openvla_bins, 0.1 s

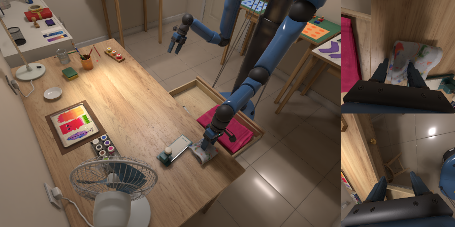R 18 -434 1434, -41 77 48, 68 -9 73, 64. L 188 159 1039, -21 72 67, -77 30 -56, 51. Base. Camera 1656, 5 -64 -76

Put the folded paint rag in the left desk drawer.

128 128 128 128 128 128 173 127 129 128 125 125 130 128 128 128 128
